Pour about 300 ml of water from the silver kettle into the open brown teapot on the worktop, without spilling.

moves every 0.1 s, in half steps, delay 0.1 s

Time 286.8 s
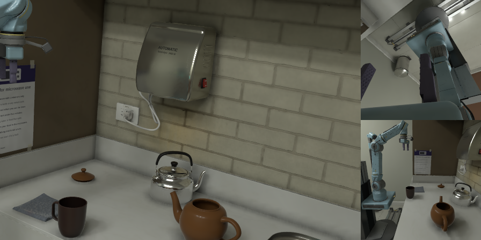C513 R394561563503600500561498421072e348554511

hold
B500497500
B500489500
B500478500
B500467500
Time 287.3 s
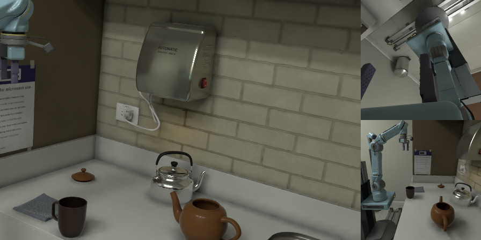C513 R396561561503600500561498421072e350554510

B500458500
B500451500
B499444499
B499440499
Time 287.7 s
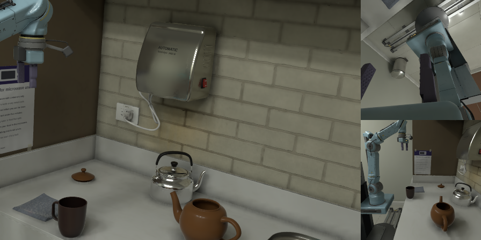C513 R413561551503600500561498421072e364554501

B500436500
B500437500
B500436500
B500439500
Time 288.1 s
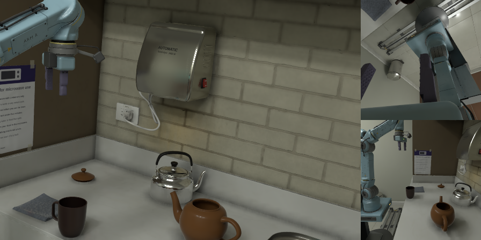C513 R436561536503600500561498421072e387554486

B500446500
B500451500
B500460499
B500470499
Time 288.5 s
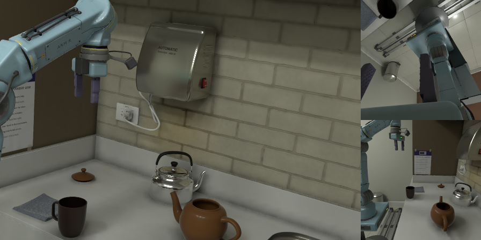C513 R456561523503600500561498421072e409554473

B500480500
B500490500
hold
hold
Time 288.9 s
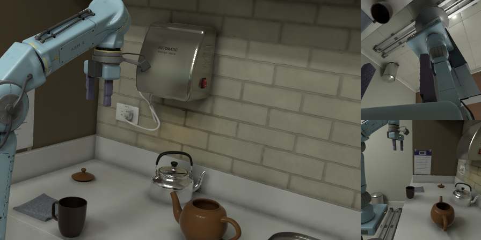C513 R463561519503600500561498421072e417554467

hold
hold
R500500500500498500500
R501502503498494499500
R503502506496488498500
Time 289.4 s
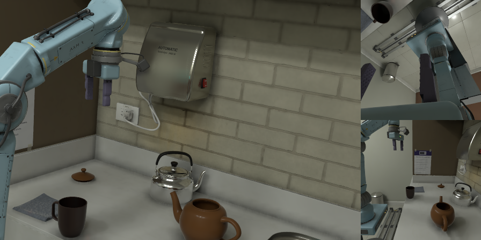C513 R462561519503600500562498421072e417554468

R503504511494480494500
R506506515490468492500
R505508519489458491500
R510510528484450491500
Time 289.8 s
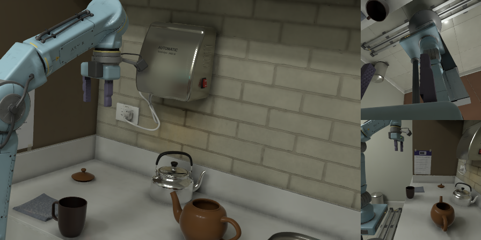C513 R463562521507600496573492432072e418554469

R511512534480442491500
R514516540475436491500
R515516543474432490500
R516518550470428492500
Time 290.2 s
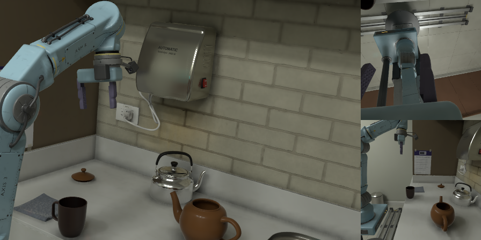C513 R466564528517598486593479470072e421555475

R517518553469430494496
R516520557466430495500
R516520557463430496496
R516520562463432498500
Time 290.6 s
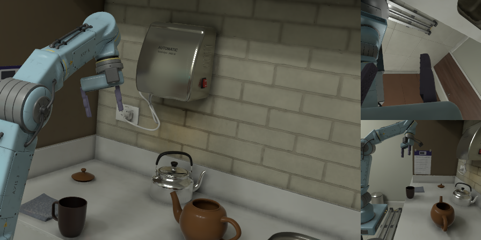C513 R469568540532592477592475529068e425557484

R518520563460432498500
R520520563455432498500
R520518563454432500497
R517520564452434501500
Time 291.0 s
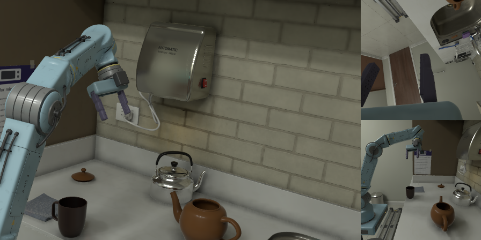C513 R473572553547583470564491576065e428561497

R516520562450436500500
R518518563449436501500
R519518565444436501496
R517520564444440501500
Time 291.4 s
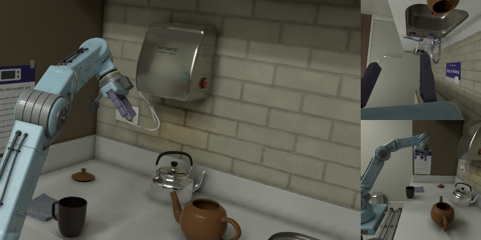C513 R478576567562571468520526595062e428567509

R515520563443442500500
R520520563438442500500e505532544
R520520563438444500496e506532542
R520520563436444499500
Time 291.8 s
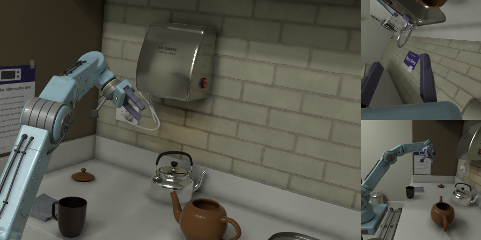C513 R481581581576558469480565574058e428574521

R517520564435446498500
R517522564433448497500
R518522563431450496496
R520522563428450494500
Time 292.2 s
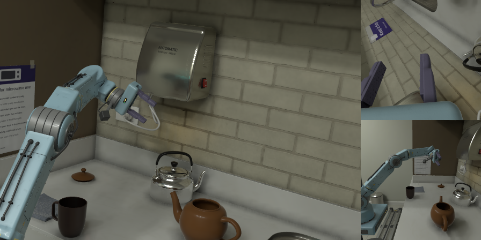C513 R486585595587544477460589521054e428582529

R520524563429452493500
R520526563430454491500
R520526563426456489496
R521528562425458486500
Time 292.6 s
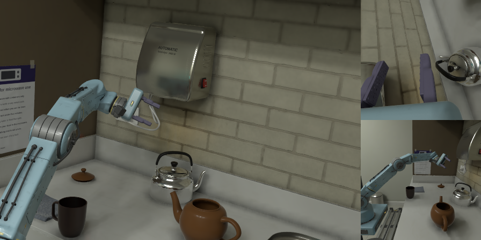C513 R490590609595530489468584457050e429588536

R522532560424458485500e517522514
R522532551431462485500e520516509
R523534549434464484500e518516508
R520534543441470483500
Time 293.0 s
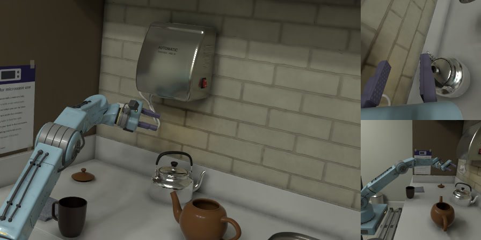C513 R495597622598518505495548412046e431594540

R521534537449476485497
R521532528461480488500
R518530521471486491500
R515526515482492495500
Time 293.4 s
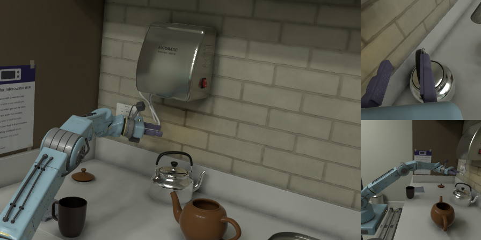C513 R499604631598512517516510402043e434598542

R512522511490494497500
R511516504
R508512502
R503508504
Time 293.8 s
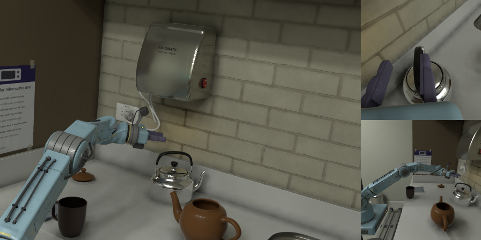C513 R502609633597511521521500402043e436600543

R502504501
hold
hold
hold
R502504501
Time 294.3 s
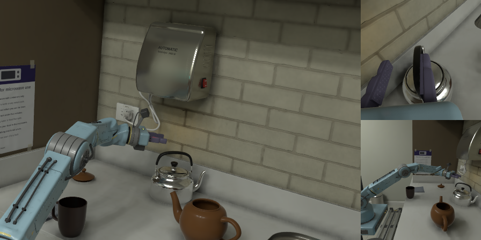C513 R503610633597511521521500402043e436601543

R508510502500500500494
R517522502
R523528504500502500489
R525532505
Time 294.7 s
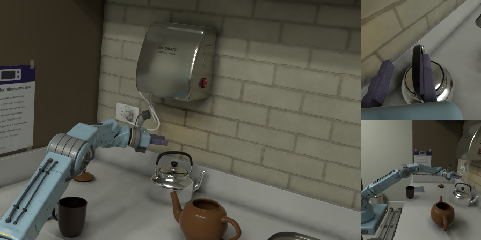C513 R504613634597511521521500402037e437602544

R523532508500500500497
R521530507
R516530509
R511520506
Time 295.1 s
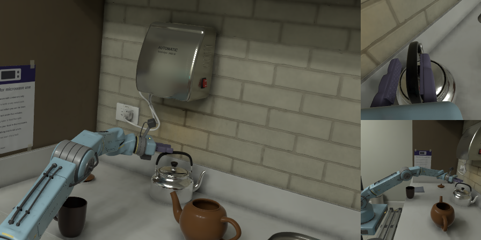C513 R509620635597511520520500402029e440607546

R506514506
hold
R502502501
R500500500500500500471
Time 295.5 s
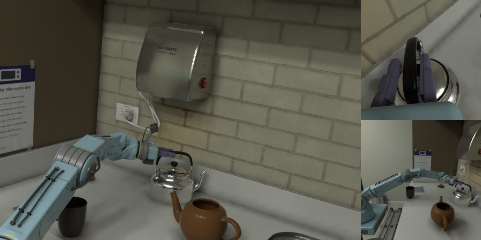C513 R511623636597511520520500402029e441610548

hold
hold
hold
hold
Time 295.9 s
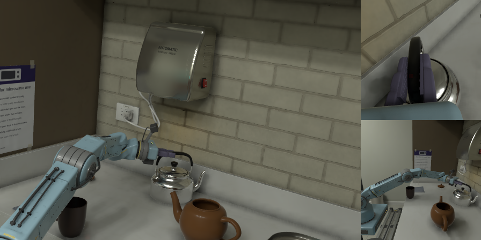C513 R511623636597511520520500402016e441610548

hold
hold
hold
R500494500
R500488500
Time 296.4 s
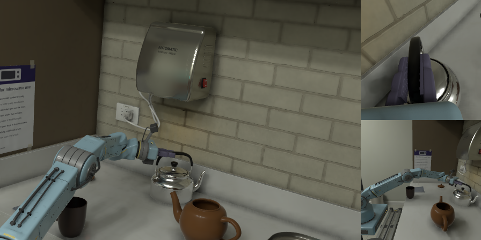C513 R511623636597511520520500402015e441611548

R499476497
R498462495501500498500
R494454490
R492452486e500472484
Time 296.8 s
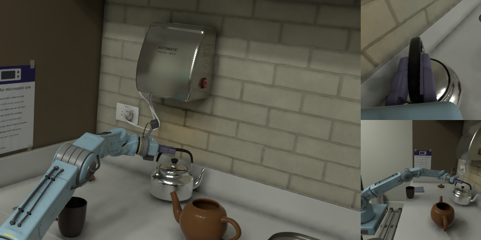C513 R511618636597512520520499402015e441609547

R485450478
R483452472502500496500
R483460472
R487470479
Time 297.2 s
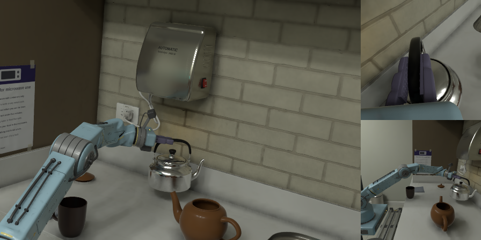C513 R508609631597511520520500402015e440601542

R492478486
R494484490
hold
hold
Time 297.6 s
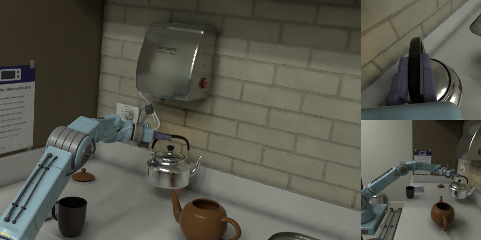C513 R506606628597511520520500402015e438595539

hold
hold
R498494499
R498492499
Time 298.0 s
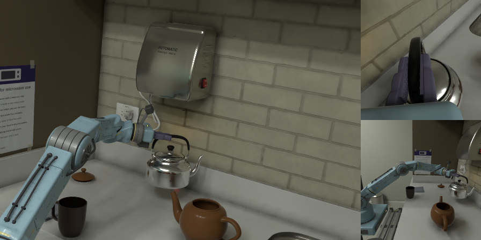C513 R506606628597511520520500402015e438595539

R496492500
hold
R498496499
hold
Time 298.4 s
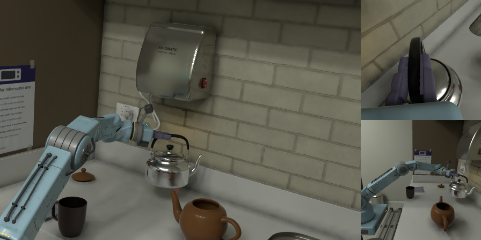C513 R506605628597511520520500402015e438595539

hold
R499490497
R498484492
R497474485
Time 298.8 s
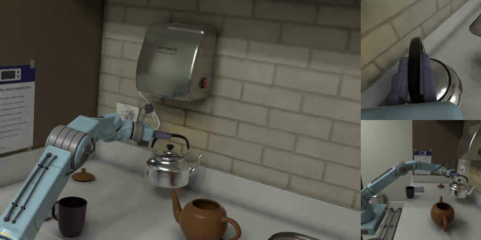C513 R506604628597511520520500402015e438595538

R496466477
R495456468503502499500
R493448459
R493444446501504498500
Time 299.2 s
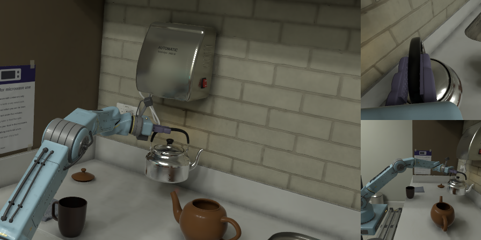C513 R505597622597511519519500402015e437589534

R494442433500504500500e496444441
R494448419501506503500e495440431
R497458411501506503500
R495468406501508503500
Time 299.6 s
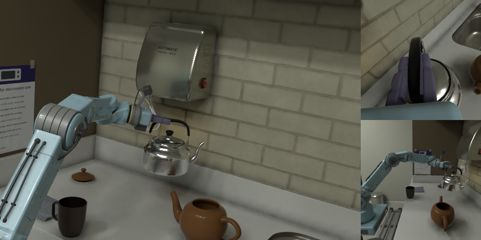C513 R503587607598513516516500401015e435577521

R496474404501508503500
R497484402500508504500
R498492401500508504500
R498502405500508504500
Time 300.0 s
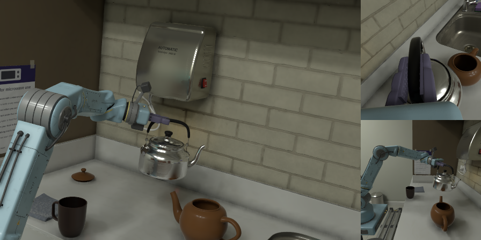C513 R503583585598517511511500401015e431565504

R497512411502508505500
R496514420503508504500
R497512435501508503500
R499510449499506502500
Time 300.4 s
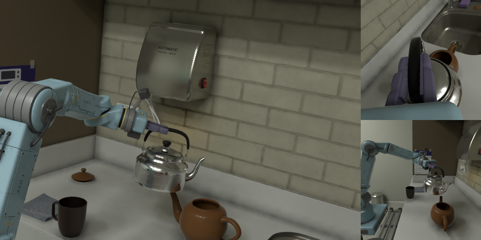C513 R502586567598521505505500400015e426559490

R499508461501504503500
R498504471
R498500483
R499498493
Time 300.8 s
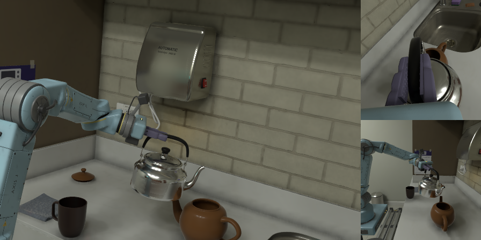C513 R501588559597523503503500400015e423557484

hold
hold
hold
hold
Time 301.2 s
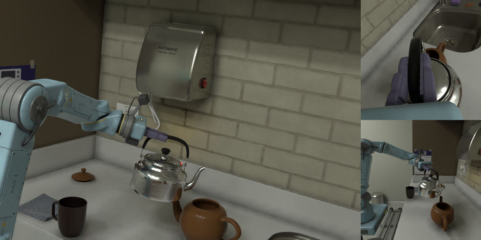C513 R502588558597523503503500400015e423557483

hold
R500498500500500500500
hold
hold
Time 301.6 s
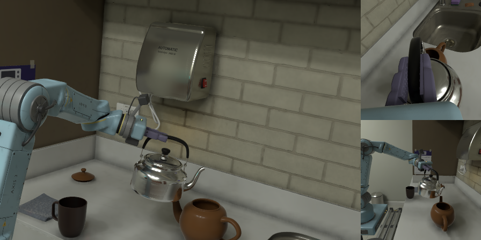C513 R502588558597524503503500400015e423557483

hold
R499498497500500500500
R500498496500500504500
R503496495501500507500
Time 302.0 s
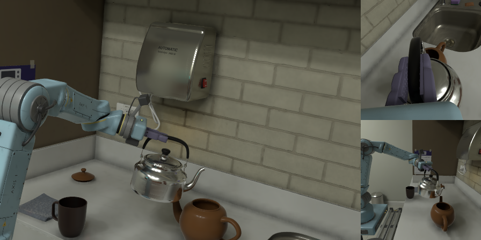C513 R502589558597524503503500400015e423557483

R506496497502500508500
R511498497500500512500
R515498494499500513500
R516498495500500516500
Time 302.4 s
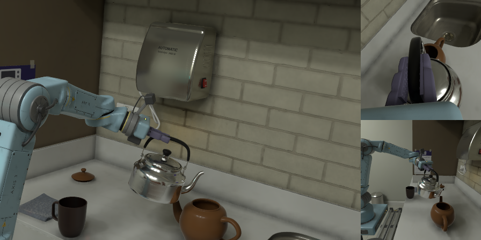C513 R504589557594533503503500400015e424557483

R516498495500500516500
R516498495500500516500
R515498494500500516500
R515498497500500516500
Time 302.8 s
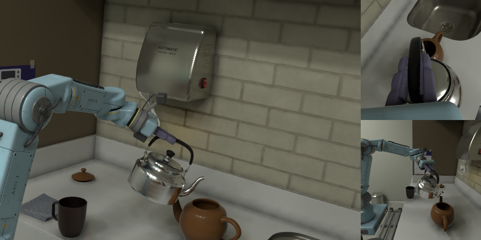C513 R507589556589545502503500400015e425557483

R516496500499500518500
R518494501499500518500
R518494501500500516500
R515494502501500514500
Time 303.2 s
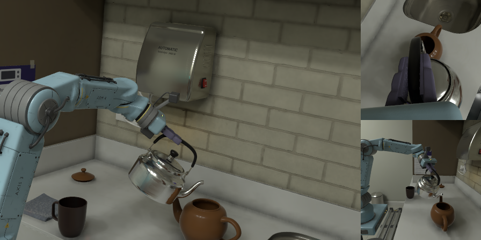C513 R511589556582557502503500400015e429558484

R511494501500500512500
R507494499501500510500
R504496497501500507500
R503496499501500507500
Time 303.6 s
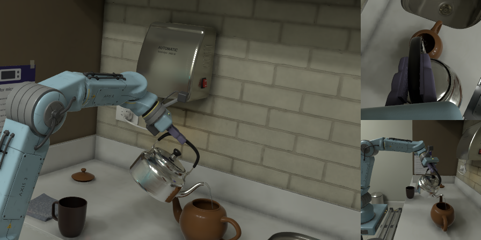C513 R514589556577564502503500400015e432559486

hold
R498496499500500504500
R498496499499500506500
R498496499502500505500
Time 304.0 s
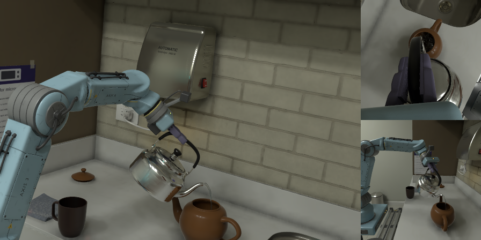C513 R514589556575566502503500400015e432559487

hold
R496494498501500503500
hold
hold
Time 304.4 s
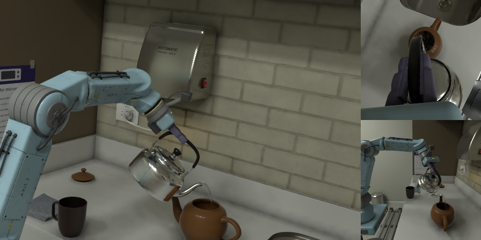C513 R514588556574567502503500400015e433559487

R498496499501500503500
R498496499500500504500
hold
hold
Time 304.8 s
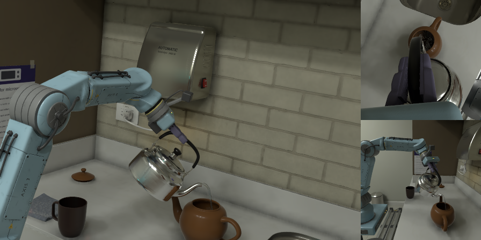C513 R514588556573568502503500400015e433559487

hold
R498496499
R498496499501500503500
hold
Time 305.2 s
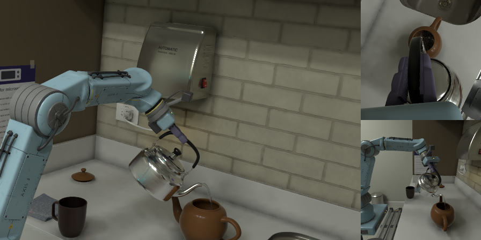C513 R514588556573568502503500400015e433559487

hold
R498496499501500503500
hold
R500496500
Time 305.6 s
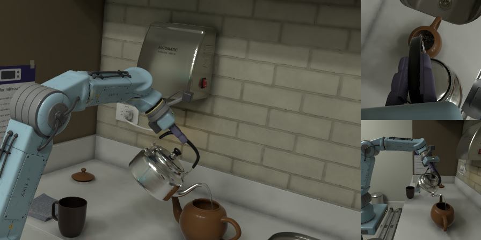C513 R514588556573569502503500400015e433559487

hold
R498496499501500503500
R498496499
hold
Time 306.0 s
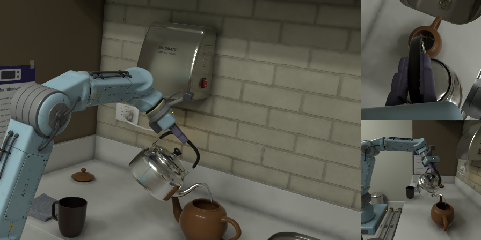C513 R515588556572569502503500400015e434560487

hold
R498496499501500503500
hold
hold
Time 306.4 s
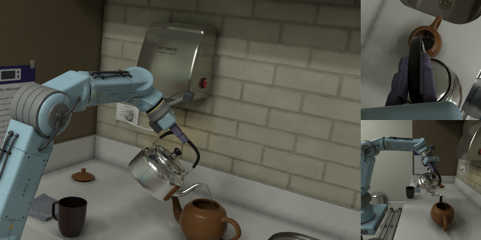C513 R515588557572569502503500400015e434560487

hold
hold
R498496499
hold
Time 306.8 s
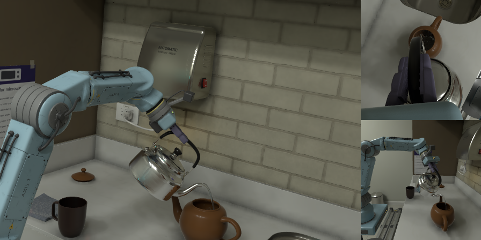C513 R515588557572569502503500400015e434560487

hold
hold
hold
hold
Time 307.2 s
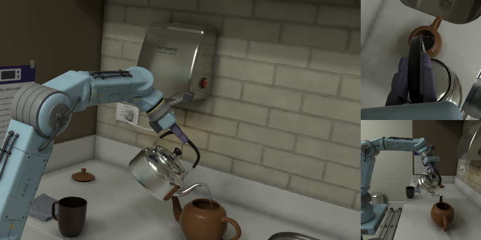C513 R515588557572569502503500400015e434560487

hold
hold
R496496500
hold
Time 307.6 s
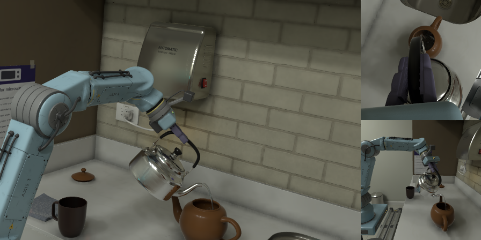C513 R515588557572569502503500400015e434560487

hold
hold
hold
hold
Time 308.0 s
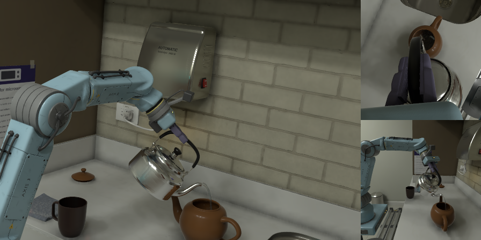C513 R514588557572569502503500400015e434560487

R501496498
hold
hold
hold
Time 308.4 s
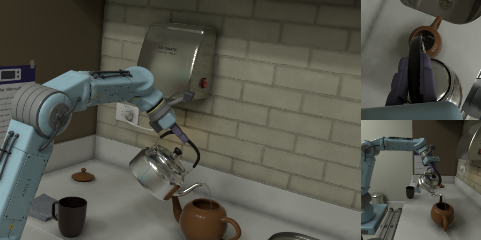C513 R515588556572569502503500400015e434560487

hold
hold
R498496499500500504500
hold
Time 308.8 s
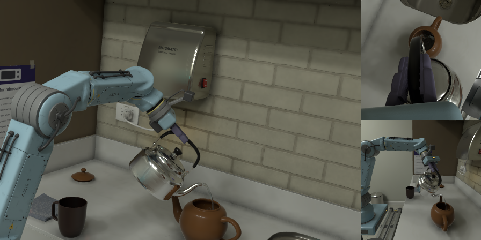C513 R515588556572569502503500400015e434560487

hold
hold
hold
hold
